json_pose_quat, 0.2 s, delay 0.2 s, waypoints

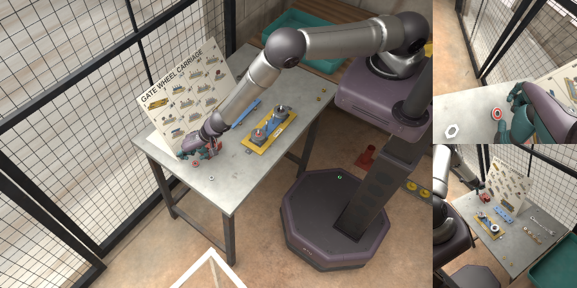R 484 465 831, -1 0 -100, 77 64 -1, 25, tips 16 19 106, 16 75 107, 6 43 74, -10 40 66, -21 39 59. Base. Camera -75 898 1883, 42 -42 -81, -76 -65 -6
{"arm": {"position": [0.484, 0.465, 0.831], "rotation": [0.002, -0.422, -0.907, 0.002], "gripper": 0.025, "thumb": [0.016, 0.019, 0.106], "index": [0.016, 0.075, 0.107], "middle": [0.006, 0.043, 0.074], "ring": [-0.010, 0.040, 0.066], "little": [-0.021, 0.039, 0.059]}, "base": [0.000, 0.000, 0.000]}

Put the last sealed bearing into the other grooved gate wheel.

{"arm": {"position": [0.484, 0.465, 0.798], "gripper": 0.024, "thumb": [0.016, 0.021, 0.106], "index": [0.017, 0.072, 0.107], "middle": [0.007, 0.043, 0.073], "ring": [-0.009, 0.040, 0.066], "little": [-0.021, 0.039, 0.058]}}
